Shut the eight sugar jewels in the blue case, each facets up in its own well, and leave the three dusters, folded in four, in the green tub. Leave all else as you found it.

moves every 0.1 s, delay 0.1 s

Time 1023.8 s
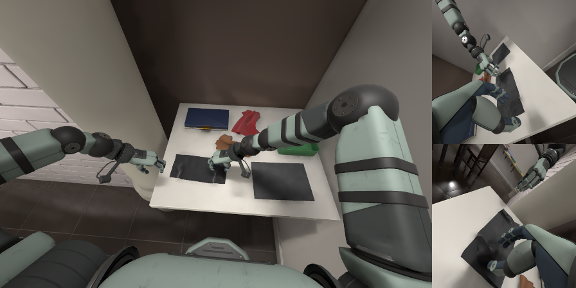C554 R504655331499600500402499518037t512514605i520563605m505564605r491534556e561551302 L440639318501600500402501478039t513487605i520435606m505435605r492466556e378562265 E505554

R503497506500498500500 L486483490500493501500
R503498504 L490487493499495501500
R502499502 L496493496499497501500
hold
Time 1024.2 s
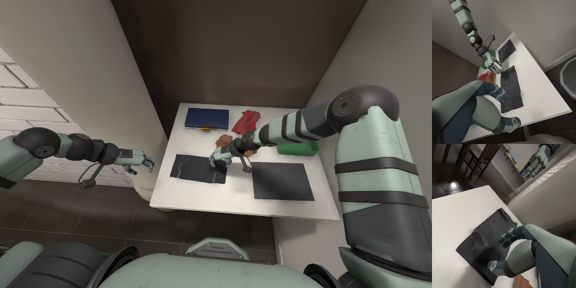C554 R505654334499600500401499516037t512514605i520563605m505564605r491534556e562551303 L434632315500600500405500467039t513487605i520435606m505435605r492466556e374573255 E505554

L501499499500500500500
hold
hold
hold
R497500499t500501500m500499500
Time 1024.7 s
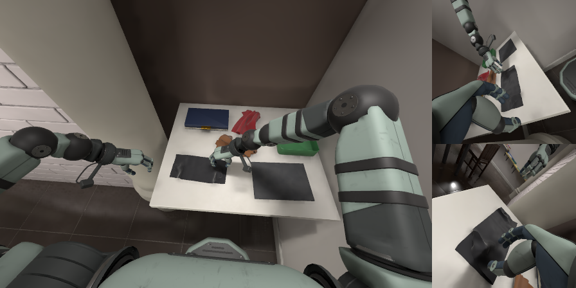C554 R505654334499600500401499516037t512514605i520563605m505564605r491534556e562551303 L434631315500600500406500466039t513487605i520435606m505435605r492466556e374573254 E505554

R492500500
R486500501
R481500502
R475500502500499500500
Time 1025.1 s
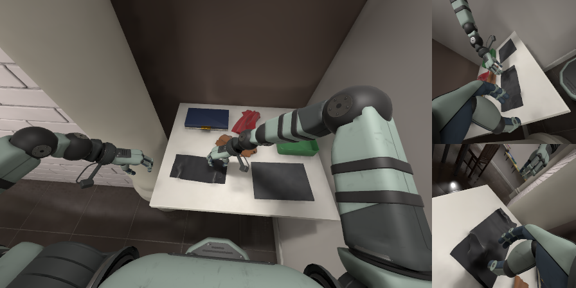C554 R501654335499600500401499516036t512515605i520563605m505563605r491534556e559552303 L434631315500600500406500466039t513487605i520435606m505435605r492466556e374573254 E505554

R472501502
R471501503
R470501503501499500500
R470501503
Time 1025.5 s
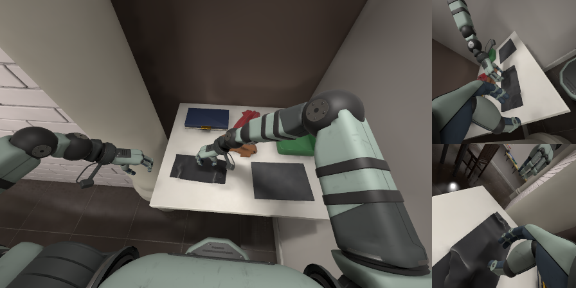C554 R489655337500600500401500515035t512515605i520563605m505563605r491534556e551555304 L434631315500600500406500466039t513487605i520435606m505435605r492466556e374573254 E505554

R470501503
R471501503500500500500
R471501502500499500500
R473503502
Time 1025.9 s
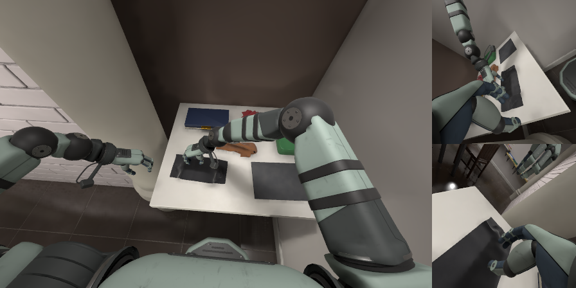C554 R476655338500600500401500514035t512515605i520563605m505563605r491534556e541559304 L434631315500600500406500466039t513487605i520435606m505435605r492466556e374573254 E505554

R476505502
R480505502
R485505501e492518500
R491506500
